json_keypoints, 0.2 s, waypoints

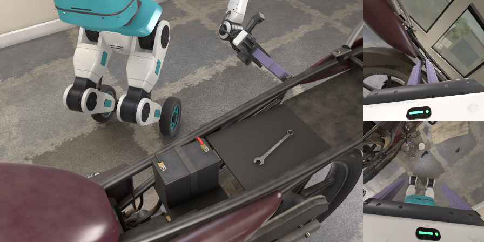R 372 10 1042, 0 0 -100, 0 -100 0, 128. L 285 701 763, 71 71 0, 46 -45 76, 17. Camera 1054 698 1354, -65 -25 -72, -31 95 -5
{"right": {"points": [372.5, 10.2, 1162.3, 372.4, 84.3, 1042.4, 372.4, -63.7, 1042.3]}, "left": {"points": [199.9, 616.3, 763.4, 293.0, 693.0, 777.1, 276.0, 709.7, 748.9]}}

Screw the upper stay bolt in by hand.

{"right": {"points": [372.5, 10.4, 1162.3, 372.5, 84.4, 1042.4, 372.5, -63.6, 1042.3]}, "left": {"points": [199.7, 616.6, 763.8, 287.3, 698.7, 781.4, 281.5, 704.3, 745.4]}}
